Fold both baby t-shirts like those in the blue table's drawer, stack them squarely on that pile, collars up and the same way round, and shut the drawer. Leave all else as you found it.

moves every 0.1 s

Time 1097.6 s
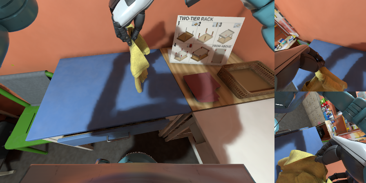C554 R494541331495594535407508465000t515539625i521548625m504548626e579518302 L491542363524595518592483465000t518449620i523443626m504449623e447504300 E500555

hold
hold
hold
R500500500500500500500 L500500500
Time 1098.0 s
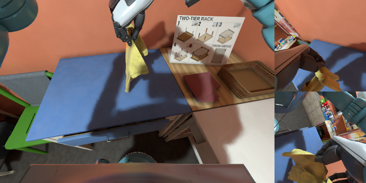C554 R494541332495594535407508465000t515539625i521548625m504548626e579518302 L491542363524595518592483465000t518449620i523443626m504449623e447504300 E500555

hold
R500500500
hold
hold
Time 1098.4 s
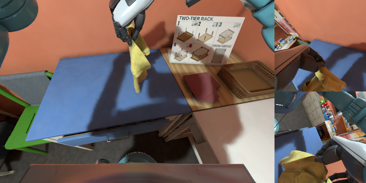C554 R494541332495594534407508465000t515539625i521548625m504548626e579518302 L491542362524595518592483465000t518449620i523443626m504449623e447504300 E500555

hold
hold
hold
hold
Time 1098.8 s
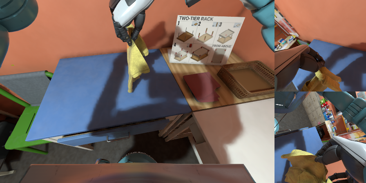C554 R494541332495594534407508465000t515539625i521548625m504548626e579518302 L491542362524595518592483465000t518449620i523443626m504449623e447504300 E500555

hold
hold
R493506498 L493506500
R487512497 L487512499
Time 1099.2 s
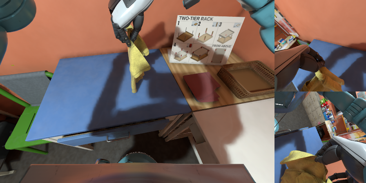C554 R492542331495594534407508465000t515539625i521548625m504548626e578518302 L490543362524595518592483465000t518449620i523443626m504449623e445504300 E500555

R484516497 L483515499
R484515497 L483516498
R483517496501501500500 L483517498499499499500
R481519496501502500500 L481518498498498499500
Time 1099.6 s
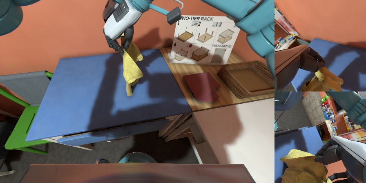C554 R486549330495594535406508466000t515539625i521548625m504549626e575521303 L483550361525595518592482466000t518449620i523443626m504449623e437506301 E500555

R479519496500502500500 L479519498497498498500
R480519496 L479520498496498498500
R480519496500501500500 L480519498496498498500
R480520496500502500500e486504502 L480520498496498499500
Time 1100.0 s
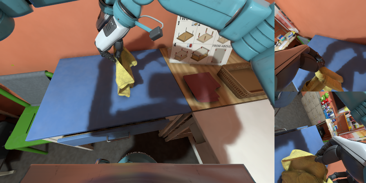C554 R478557329496594534406508467000t515539625i521548625m504549626e569524305 L475558360527595513593478469000t518449620i523443626m504449623e428510302 E500555

R480520496 L479520498496498499500
R480519496501502500500 L479520498497498499500
R479520496 L479520498497497499500e483507498
R479520496500501501500 L479519498497497499500
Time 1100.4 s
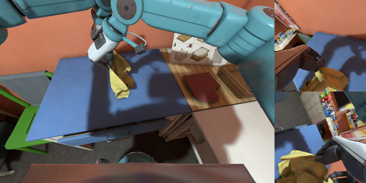C554 R470565327497594535405508469000t515539625i521548625m504549626e563526306 L467566358528596510593476473000t518449620i523443626m504449623e421514302 E500555

R479520496 L479519497497497498500
R479519495500501502500 L479520497497497498500
R479520496500501502500 L478520497497497499500
R479520496 L478520498497497499500
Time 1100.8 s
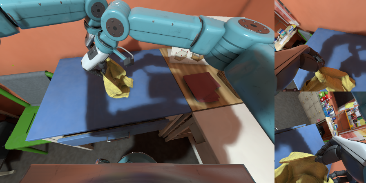C554 R461573326495594534405506470000t514538625i521547625m504549626e556531306 L459574357530595507594472478000t518449620i523443626m504449623e414518301 E500555

R479520496500501501500 L479520498498497499500
R479520496500501502500 L479520497498497499500
R479520496e483509498 L479520497497497499500
R480519496e484508497 L479520498497497498500
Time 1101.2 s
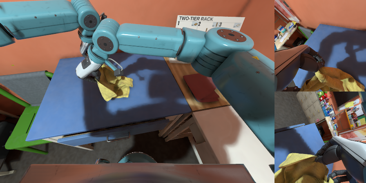C554 R453581324493594534405504470000t514539625i521547625m504549626e549535306 L450582356531595504594470483000t518449620i523443626m504449623e408522299 E500555

R480518496500500501500e482508497 L479519498497497498500
R479518495 L479518497497498498500
R480518496500501501500 L480518497498498499500
R480517496 L480518497498498499500e488506494
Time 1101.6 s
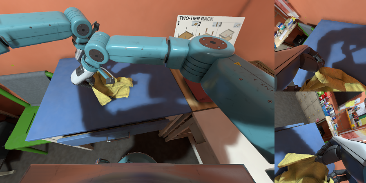C554 R446587323493594533404503470000t514539625i521547625m504549626e542539304 L443588354533594502593467486000t518449620i523443626m504449623e402526296 E500555

R480517496500501501500 L480517497497498498500e489505494
R480517496500501501500 L480517498497498498500
R480517496500501502500 L480517498498498498500
R480517495 L480518498498498499500
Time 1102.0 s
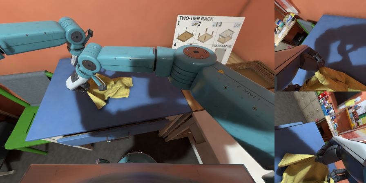C554 R437595322491594533404501472000t514539625i521547625m504549626e534543301 L434596353536593499593464490000t518449620i523443626m504449623e397529294 E500555

R481518496500501501500 L480517497497498499500
R482516496 L482516497497498498500
R488511497 L488510498
hold
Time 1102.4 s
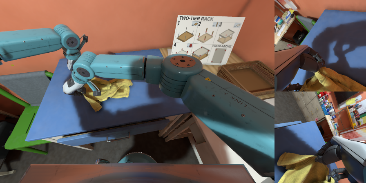C554 R431600321491594532404500472000t514539625i521547625m504549626e527547298 L428601352538593497592462493000t518449620i523443626m504449623e394532292 E500555

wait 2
L500500501
hold
L501500501 B500501500
R501500500 L502500501 B500502500
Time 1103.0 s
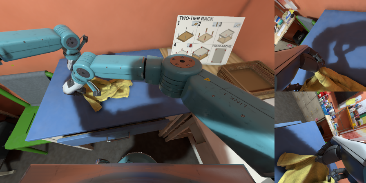C554 R431600321491594532404500472000t514539625i521547625m504549626e527547298 L428601352538593497592462493000t518449620i523443626m504449623e394532292 E500555

R502500500 L503500501 B500503500
R504500499 L505499501 B500504500
R505500499 L507499500 B499506499
R507500500 L508500500 B499507499
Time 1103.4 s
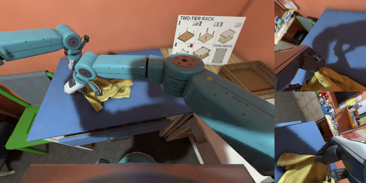C554 R432600320491594533404500472000t514539625i521547625m504549626e529547298 L429601352538593497592462493000t518449620i523443626m504449623e394532292 E500555

R508500500 L509500501 B499509500
R510500500 L510500501 B500510500
R511500500 L511500501 B500511499
R512500500e513496505 L513500501 B499512499
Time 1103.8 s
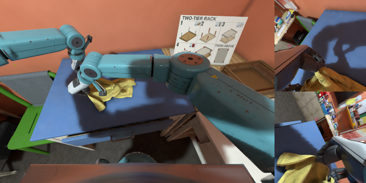C554 R436600321491594533404500472000t514539625i521547625m504549626e533547300 L433601352538593497592462493000t518449620i523443626m504449623e396532294 E500555

R513500500 L514499501 B499513500
R513500499 L514499501 B499514500
R515500500 L515500502 B499515499
R516500501 L517500502500499500500 B499515499
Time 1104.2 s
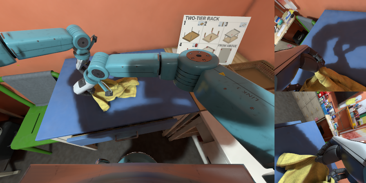C554 R442600321491594533404500473000t514539625i521547625m504549626e539546303 L439601352538593497592462493000t518449620i523443626m504449623e400533296 E500555

R516499500 L517499501 B499516499
R516500500 L517499501e512497507 B499516499
R516500501 L517500501 B499516499
R517500501 L518500501 B499516499
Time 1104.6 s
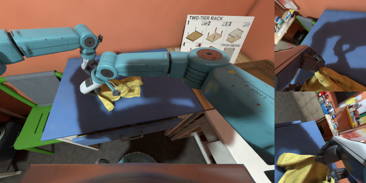C554 R449600321491594533404500472000t514539625i521547625m504549626e547546304 L446601353538593497592462494000t518449620i523443626m504449623e405532299 E500555

R517499500500499500500 L518499501 B499517499
R516500500 L517499501 B499517499
R516500500 L516500502 B499516500
R516500500e516496502 L516500501 B499515500
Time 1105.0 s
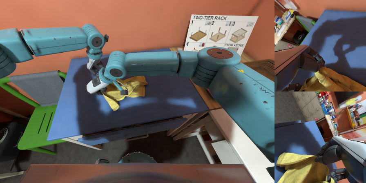C554 R456600322490594533404500472000t514539625i521547625m504549626e554546305 L453601353538593497592462494000t518449620i523443626m504449623e410533301 E500555

R516500500 L516500501 B499515499
R515500500 L515500501 B499515499
R513500501 L514500501 B499514499
R512500500 L514499501 B499513499
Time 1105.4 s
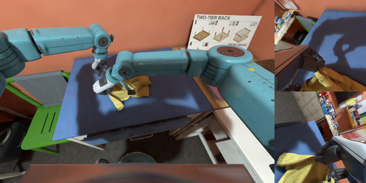C554 R462600322490594533404500472000t514539625i521547625m504549626e560545305 L459601353538593497592462494000t518449620i523443626m504449623e414533302 E500555

R512499500 L513499501 B500511499
R511499500 L511500501 B500510500
R510500501 L510500501 B499509500
R508500500 L509500501 B499508500
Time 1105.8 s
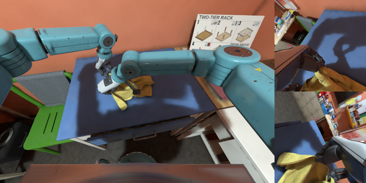C554 R467600322491594533404500472000t514539625i521547625m504549626e564545305 L464601353538593497592462494000t518449620i523443626m504449623e417533303 E500555

R506499500 L507499501 B500507500
R505500500 L505500501 B500506500
R504500500 L504500501500499500500 B500504499
hold
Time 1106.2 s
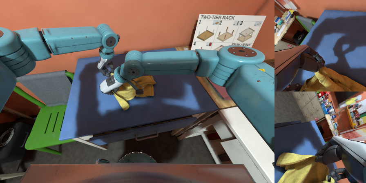C554 R469600322491594533404500472000t514539625i521547625m504549626e566545305 L466601353538593497592462494000t518449620i523443626m504449623e419534304 E500555

hold
hold
hold
R499500500 L499500500
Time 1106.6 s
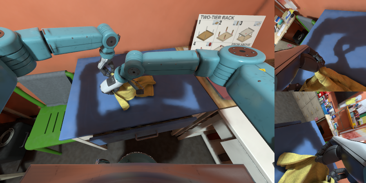C554 R469600322491594533404500472000t514539625i521547625m504549626e566545305 L466601353538593497592462495000t518449620i523443626m504449623e419534304 E500555

R493502498 L493502498500501500500
R485504496 L486504497
R480505495 L481505497500501500500
R480505495 L481505497500501500500
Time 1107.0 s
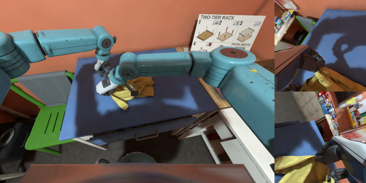C554 R463602321491594533404500471000t514539625i521547625m504549626e562546305 L460603352538592497592462494000t518449620i523443626m504449623e415534303 E500555

R480505495 L482505496500502500500
R480506495 L482505496
R480507495500500499500 L481506497501502500500
R481508495501501498500 L481508497
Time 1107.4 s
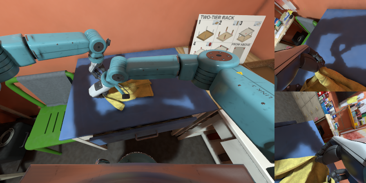C554 R456604319492594533404501472000t514539625i521547625m504549626e554548305 L453605351538592496592462491000t518449620i523443626m504449623e408535300 E500555

R481508495501501497500e477512495 L482509497500502499500
R481509496501501496500e476517493 L482509497500502498500
R481509496502501496500e476517491 L481509497
R482508496502502497500 L483508497500501499500
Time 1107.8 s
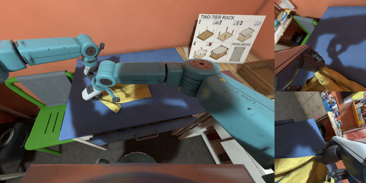C554 R448608318497594534404507473000t514539625i521547625m504549626e544554302 L446609349540592496591460489000t518449620i523443626m504449623e402537297 E500555

R488505496501501498500 L489505498500501499500
hold
hold
hold
hold
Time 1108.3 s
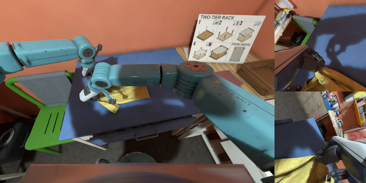C554 R446609317499594535404508474000t514539625i521547625m504549626e540554301 L444610349540591495591459488000t518449620i523443626m504449623e400537296 E500555

hold
R498505499 L498504500
R496510499499500500500 L496508500500500499500
R495513499498500500500 L494510500
